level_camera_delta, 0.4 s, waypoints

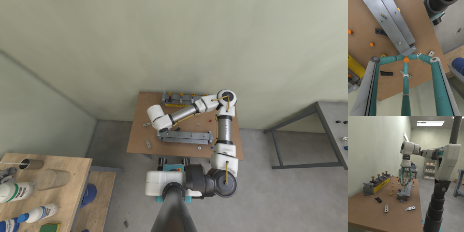R -99 893 289, -1 100 1, -91 -1 -41, 12, tips 0 -12 199, 11 7 199, -12 7 199. Base. Camera 1032, 0 91 41, 100 0 0

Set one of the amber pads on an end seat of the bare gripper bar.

R542541458499497499488t500511497i483490493m518490492 B500500500
